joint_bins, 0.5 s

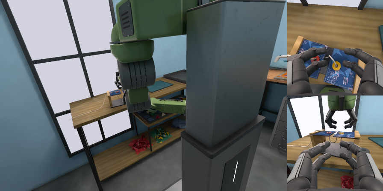R joints -37 -40 73 56 83 33 -9, 581 35 892, 99 16 -4, 16 -99 0, 23, tips 18 -19 146, 18 19 146, -18 19 146, -18 -20 146. L joints -18 32 53 25 15 -93 139, 755 32 937, 57 4 -82, 7 -100 0, 39, tips 18 28 131, 18 -27 131, -18 -27 131, -18 27 131. Torso joints 610. Base. Camera -326 384 1290, 83 -42 -38, -49 -87 -11

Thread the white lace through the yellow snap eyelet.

128 128 128 128 128 128 128 46 128 128 128 128 128 128 128 128 128 128 128 128 152 95 180 143 160 89 117 121 128 132 133 128 124 132 128 124 132 128 132 132 128 128 128 128
